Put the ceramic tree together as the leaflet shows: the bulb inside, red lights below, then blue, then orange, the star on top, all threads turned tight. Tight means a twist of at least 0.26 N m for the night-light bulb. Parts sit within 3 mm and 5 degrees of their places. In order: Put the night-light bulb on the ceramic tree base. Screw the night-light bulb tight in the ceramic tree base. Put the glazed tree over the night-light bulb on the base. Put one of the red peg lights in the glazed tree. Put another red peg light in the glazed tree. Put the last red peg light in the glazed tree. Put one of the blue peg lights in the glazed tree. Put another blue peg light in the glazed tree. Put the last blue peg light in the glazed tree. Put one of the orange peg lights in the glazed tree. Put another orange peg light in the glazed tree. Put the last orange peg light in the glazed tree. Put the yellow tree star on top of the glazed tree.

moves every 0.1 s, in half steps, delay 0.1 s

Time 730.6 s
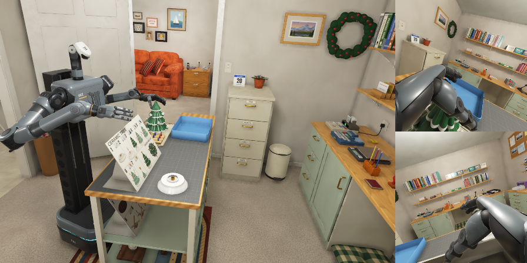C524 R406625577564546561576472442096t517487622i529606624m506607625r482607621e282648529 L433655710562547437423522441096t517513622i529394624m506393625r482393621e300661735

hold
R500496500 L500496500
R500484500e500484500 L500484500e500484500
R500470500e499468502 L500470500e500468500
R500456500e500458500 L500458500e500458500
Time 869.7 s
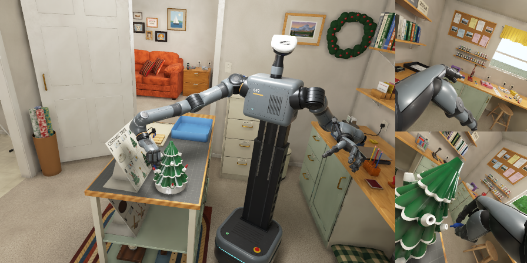C524 R457668515510596475564475427000t517535623i525559624m506544565r487541558e502612596 L653626475426547452457522588096t517513622i529394623m506393625r482393621e705633601

R504510505
R505512503
R505510503
R505508503t502506499m500501500r500501500
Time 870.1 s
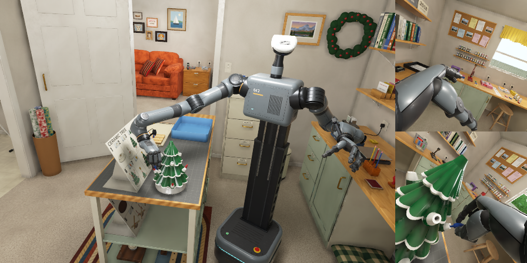C524 R457670516511596475563474427000t517535623i525559624m506544565r487541558e502614597 L653626475426547452457522588096t517513622i529394623m506393625r482393621e705633601

R504510505
R504510505
R505508503
hold
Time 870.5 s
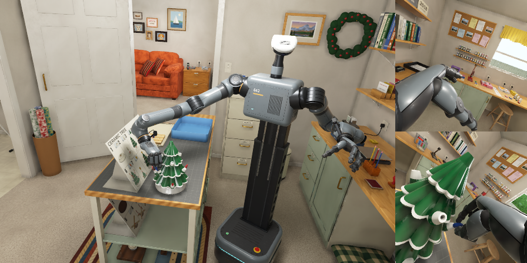C524 R458672517511596475563474427000t517536623i525559624m506545565r487542558e502616599 L653626475426547452457522588096t517513622i529394623m506393625r482393621e705633601

hold
Rt502505499
Rt501502499i500498499
R500500500t500499500i500501500
Rt500499500
Rt500498500i500501500
Rt500498500i500502500
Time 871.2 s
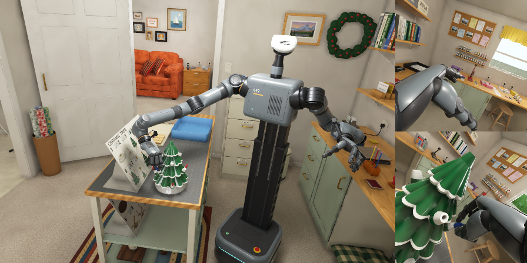C524 R458672517511596475563474427002t517535623i525560624m506545565r487542558e502617600 L653626475426547452457522588096t517513622i529394623m506393625r482393621e705633601

Rt500496500i500504500
R497496498t500489500i501510500m500499504r500499504
R487472493t500489500m500500506r500498506
R477448491500504503500m500500506r500498506
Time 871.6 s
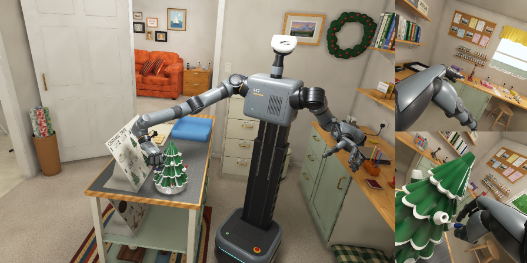C524 R458672517511596475563474427009t517529624i525565624m506544566r487542559e502616599 L653626475426547452457522588096t517513622i529394623m506393625r482393621e705633601

R473442503503514507500i500502501m500500505r500499504
R476446517503522510500m500499504
R479450529502526511500r500500502
R476444534501530513500m500500501r500500501
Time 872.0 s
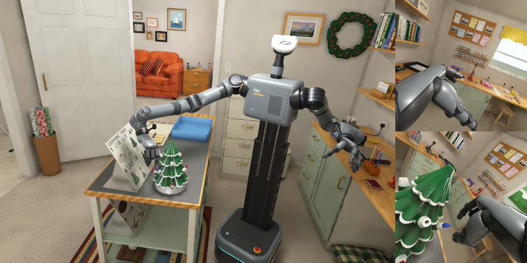C524 R453661518505597476557478421019t516522623i526571625m506544574r487540566e499616605 L653626475426547452457522588096t517513622i529394623m506393625r482393621e705633601

R468432551504542518500e485502610
R463420569506554522500
R466424589506556522500
R467438604505552521500
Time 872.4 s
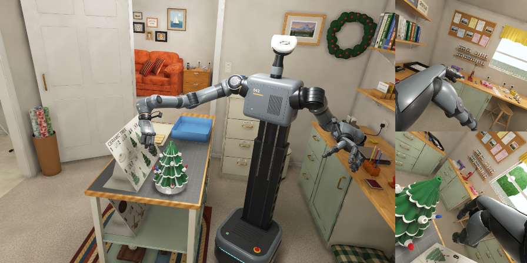C524 R446647529485597481533486407020t516521623i526571625m506544575r487540567e497617629 L653626475426547452457522588096t517513622i529394623m506393625r482393621e705633600

R471462617504544518500
R473482623504536515500
R477498624502530511500
R480504628503526510500
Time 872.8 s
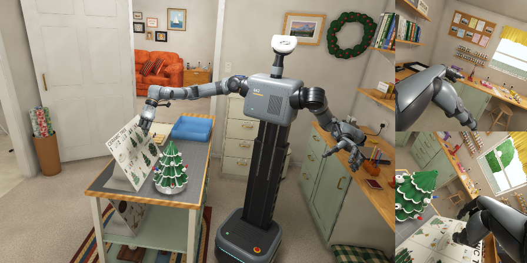C524 R439638554467594491501491400020t516521623i526571625m506544575r487540567e500611654 L653626475426547452457522588096t517513622i529394623m506393625r482393621e705633600

R481508629504524508500e553504584
R480510631504524508500
R479510632504524508500
R479510632506526509500
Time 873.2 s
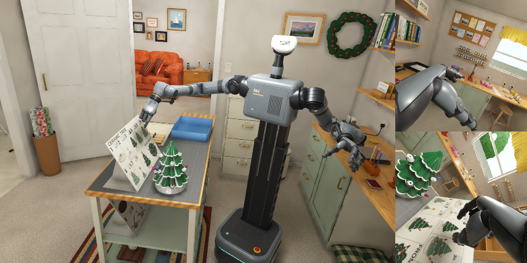C524 R435639581460592499484492402020t516521623i526571625m506544575r487540567e511611673 L653626475426547452457522588096t517513622i529394623m506393625r482393621e705633600

R478512634506526509500
R479512632505526511500
R480516634505526511500
R484524632505530511500
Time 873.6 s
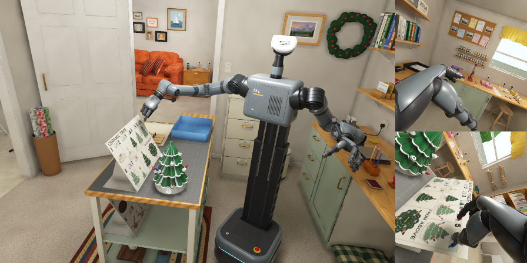C524 R430640609454588509467492406020t516521623i526571625m506544575r487540567e525616685 L653626475426547452457522588096t517513622i529394623m506393625r482393621e705633600

R489542625505536511500
R494560619507540515500
R503582606507546517500
R510598593506550519500
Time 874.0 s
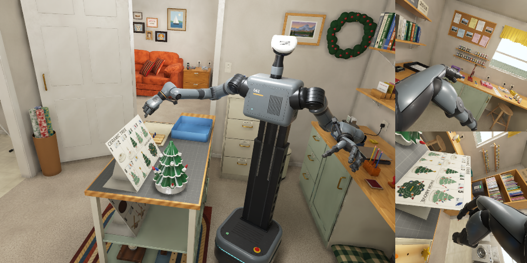C524 R427648636450583524445491417020t516521623i526571625m506544575r487540567e540623690 L653626475426547452457522588096t517513622i529394623m506393625r482393621e705633600

R513608581508550520500
R515612572508550520500
R516612560507546517500
R515606545505536513500
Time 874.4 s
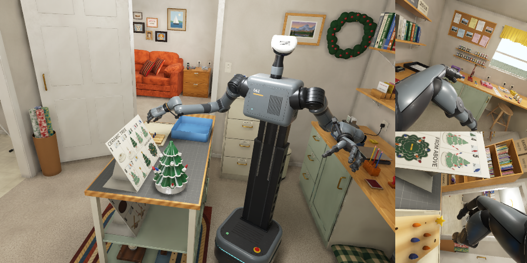C524 R429668656451575545421483442020t517521623i526571625m506544575r487540567e555643679 L653626475426547452457522588096t517513622i529394623m506393625r482393621e705633600

R511592525504522508500
R506570509502510504500
R503540502502504501500
hold
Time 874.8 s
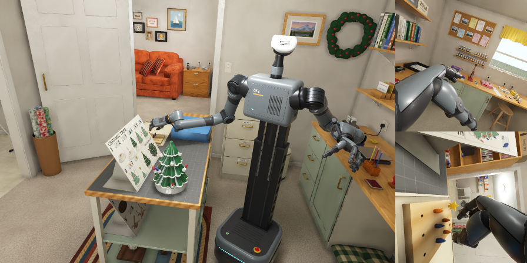C524 R431686663455570555413479456020t517521623i526571625m506544575r487540567e561655663 L653626475426547452457522588096t517513622i529394623m506393625r482393621e705633600

hold
R500500497
R500504497t500503500i499495500
R498520499t500505500i499494500
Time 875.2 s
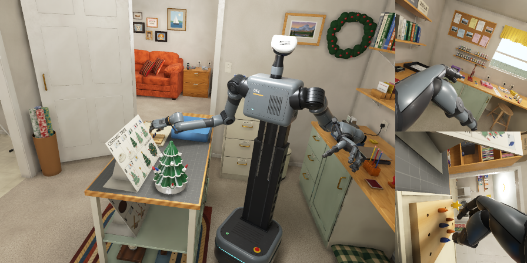C524 R432688663455570556412479457020t517521623i526571625m506544575r487540567e561655662 L653626475426547452457522588096t517513622i529394623m506393625r482393621e705633600

R496534499i499493499
R497538500t500504500i499493499
R499536502t500504500i499494500
R500526500t500504500
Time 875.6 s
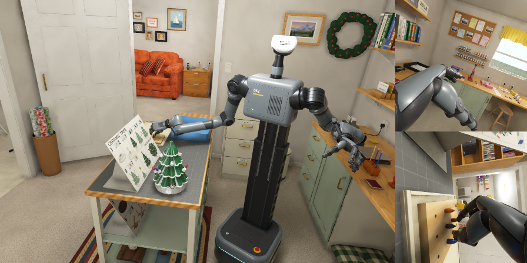C524 R431694663456570556412479457011t517526623i525563625m506544575r487540567e561657658 L653626475426547452457522588096t517513622i529394623m506393625r482393621e705633600

R500516500t500504500i499495500
R500508500t500504500i499494500
Rt500504500i499494500
Rt500502500i500498500
